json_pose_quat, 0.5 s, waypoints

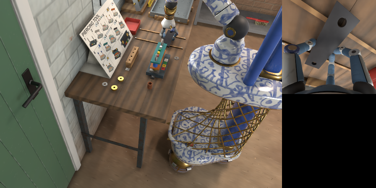R 412 -311 781, -2 0 -100, 100 0 -2, 42, tips 0 -46 146, 8 18 141, -12 17 141. Base. Camera 231 1048 1745, 15 -64 -75, -96 -29 5
{"arm": {"position": [0.412, -0.311, 0.781], "rotation": [0.007, -0.707, -0.707, 0.004], "gripper": 0.042, "thumb": [0.000, -0.046, 0.146], "index": [0.008, 0.018, 0.141], "middle": [-0.012, 0.017, 0.141]}, "base": [0.000, 0.000, 0.000]}

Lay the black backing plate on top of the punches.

{"arm": {"position": [0.412, -0.311, 0.790], "rotation": [0.008, -0.707, -0.707, 0.005], "gripper": 0.027, "thumb": [0.000, -0.012, 0.135], "index": [-0.002, -0.006, 0.129], "middle": [-0.002, -0.003, 0.132]}}
